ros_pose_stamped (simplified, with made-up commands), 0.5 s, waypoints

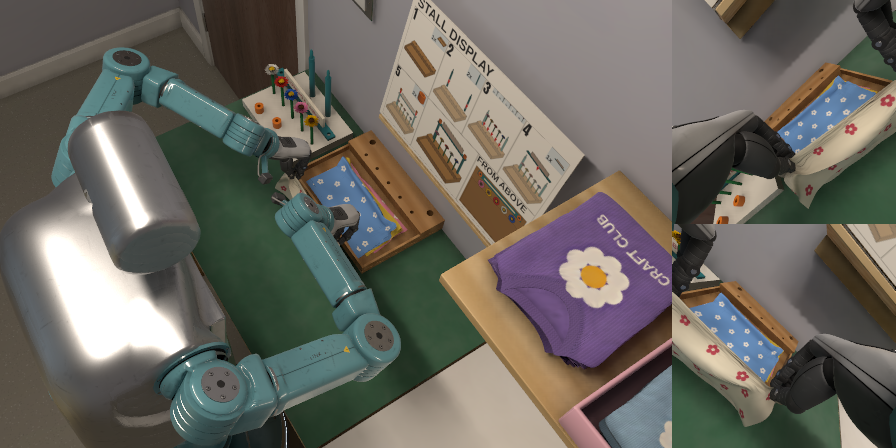R 465 41 137, 0 0 -100, 100 0 0, 0, tips 14 34 123, 21 45 124, 5 44 124. L 466 235 135, -1 0 -100, -100 0 1, 0, tips 12 -41 125, 22 -49 125, 4 -51 126. Base. Camera 64 -550 1399, 28 42 -86, 85 -53 2
right_pose: {position: {x: 0.4649, y: 0.0409, z: 0.1372}, orientation: {x: 0.708, y: 0.706, z: -0.001, w: 0.000}}
right_gripper: {position: 0.0000}
right_thumb: {thumb_x: 0.0140, thumb_y: 0.0338, thumb_z: 0.1234}
right_index: {index_x: 0.0213, index_y: 0.0448, index_z: 0.1237}
right_middle: {middle_x: 0.0049, middle_y: 0.0440, middle_z: 0.1237}
left_pose: {position: {x: 0.4664, y: 0.2349, z: 0.1352}, orientation: {x: 0.707, y: -0.708, z: -0.002, w: 0.003}}
left_gripper: {position: 0.0000}
left_thumb: {thumb_x: 0.0125, thumb_y: -0.0412, thumb_z: 0.1247}
left_index: {index_x: 0.0216, index_y: -0.0494, index_z: 0.1253}
left_middle: {middle_x: 0.0043, middle_y: -0.0507, middle_z: 0.1259}
base: {forward: 0.0000, left: 0.0000, turn_left: 0.000}

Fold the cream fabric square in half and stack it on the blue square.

right_pose: {position: {x: 0.4877, y: 0.0423, z: 0.1308}, orientation: {x: 0.713, y: 0.701, z: -0.001, w: 0.000}}
right_thumb: {thumb_x: 0.0194, thumb_y: 0.0672, thumb_z: 0.1075}
right_index: {index_x: 0.0182, index_y: 0.0251, index_z: 0.1122}
right_middle: {middle_x: 0.0051, middle_y: 0.0345, middle_z: 0.1178}
left_pose: {position: {x: 0.4883, y: 0.2341, z: 0.1297}, orientation: {x: 0.706, y: -0.708, z: -0.002, w: 0.003}}
left_thumb: {thumb_x: 0.0200, thumb_y: -0.0788, thumb_z: 0.1048}
left_index: {index_x: 0.0182, index_y: -0.0260, index_z: 0.1125}
left_middle: {middle_x: 0.0051, middle_y: -0.0367, middle_z: 0.1183}
base: {forward: -0.0001, left: 0.0000, turn_left: 0.000}
